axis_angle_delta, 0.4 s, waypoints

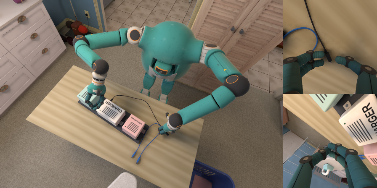R 549 -306 1028, 58 -8 -81, -44 81 -39, 0, tips 0 -6 144, 12 3 146, -12 3 146. L 502 140 857, -3 5 -100, -45 89 6, 25, tips 0 21 130, 12 -20 131, -12 -21 131. Base. Camera 774 -21 1752, -47 -8 -88, -29 95 7

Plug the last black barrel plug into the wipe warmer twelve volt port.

right position: 0.0 0.0 0.0; thumb: 0.0 0.2 -0.1; index: 0.0 -0.1 -0.1; middle: 0.0 -0.1 0.0
left position: 0.5 -0.3 -2.9; rotation: 0.07 0.08 0.99 0.8; thumb: 0.0 0.0 0.0; index: 0.0 0.0 0.0; middle: 0.0 0.0 0.0
